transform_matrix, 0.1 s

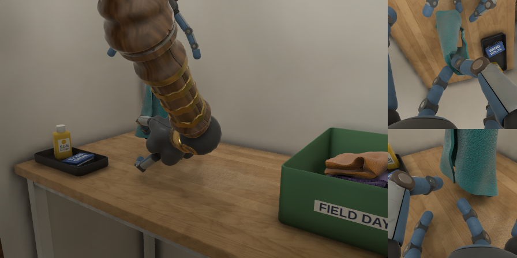R 494 44 94, 54 79 -29, 45 -56 -69, 40, tips 0 -35 179, 139 0 161, 0 25 179, -70 0 179. L 559 92 320, 0 1 -100, -92 -39 -1, 4, tips 0 11 180, 116 0 177, -1 -12 179, -129 0 171. Base. Camera -181 -481 339, 83 50 -25, 52 -86 0
right matrix: 0.711 0.452 0.539 0.494 -0.241 -0.563 0.790 0.044 0.661 -0.692 -0.292 0.094; gripper: 0.040; thumb: 0.000 -0.035 0.179; index: 0.139 0.000 0.161; middle: 0.000 0.025 0.179; ring: -0.070 0.000 0.179
left matrix: 0.388 -0.922 0.003 0.559 -0.922 -0.388 0.006 0.092 -0.004 -0.005 -1.000 0.320; gripper: 0.004; thumb: 0.000 0.011 0.180; index: 0.116 0.000 0.177; middle: -0.001 -0.012 0.179; ring: -0.129 0.000 0.171
base: 0.000 0.000 0.000

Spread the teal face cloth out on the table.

right matrix: 0.723 0.430 0.541 0.494 -0.255 -0.562 0.787 0.046 0.642 -0.707 -0.297 0.094; thumb: 0.000 -0.034 0.179; index: 0.140 0.000 0.161; middle: 0.000 0.026 0.179
left gripper: 0.000; thumb: 0.000 0.000 0.175; index: 0.115 0.000 0.177; middle: 0.000 0.000 0.173
